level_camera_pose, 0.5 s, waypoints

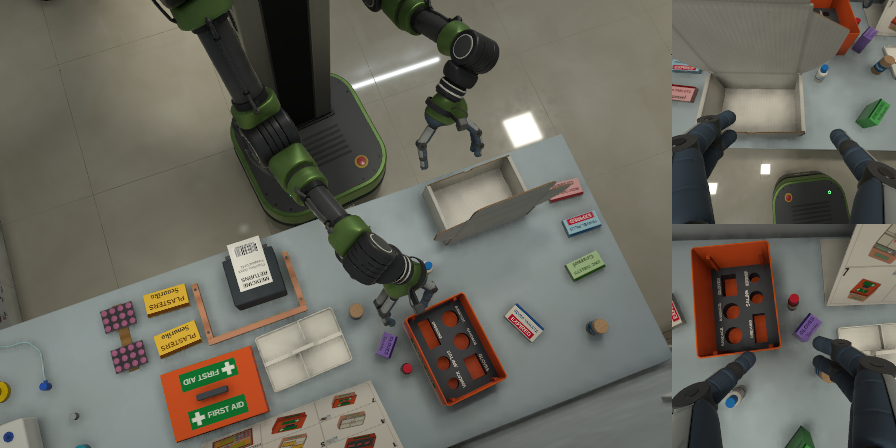R 151 1279 169, 11 90 -41, -92 -6 -38, 62, tips 0 -40 145, 12 39 146, -12 39 146. L 255 1258 507, 19 79 -59, -96 2 -29, 103, tips 0 60 145, 12 -60 146, -12 -60 146. Base. Camera 2238, 0 96 27, 100 0 0
R538820292511590459408494462062t500500500i500500500m500500500 L564814377519579441404502471103t500500500i500500500m500500500 B500500500

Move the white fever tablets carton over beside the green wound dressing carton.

R538821291511591459408494462062i500501500m500501500 L564815376519579442404502471103 B585463649
